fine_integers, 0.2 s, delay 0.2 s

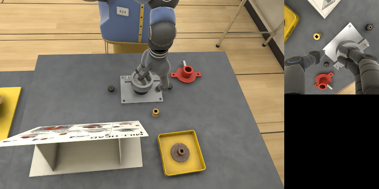R 635 93 149, -1 1 -100, -68 -73 0, 35, tips 0 -30 176, 15 28 178, -15 27 178. Base. Camera 1050 8 763, -51 6 -86, 0 100 7
63454,9293,14899,-29189,11505,133,3483,0,-2957,17649,1517,2824,17798,-1517,2729,17765,0,0,0

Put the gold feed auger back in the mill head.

69201,11821,8914,-29147,11495,10,3515,0,-2951,17649,1517,2801,17848,-1517,2743,17759,2,-6,2
